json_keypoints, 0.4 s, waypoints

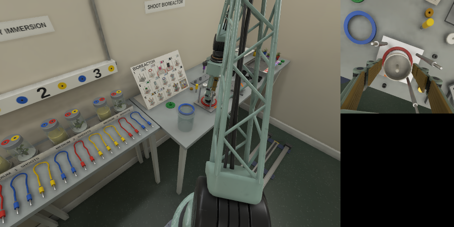R 503 -635 92, 0 0 -100, 26 -97 0, 92. Base. Camera 41 155 738, 54 -48 -69, -67 -74 0
{"arm": {"points": [503.0, -635.3, 212.5, 488.5, -581.0, 92.5, 517.4, -689.3, 92.4]}, "base": [0.0, 0.0, 0.000]}

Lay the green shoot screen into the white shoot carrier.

{"arm": {"points": [508.7, -628.4, 274.8, 494.0, -574.2, 154.8, 523.4, -682.3, 154.7]}, "base": [-0.1, -0.6, 0.000]}
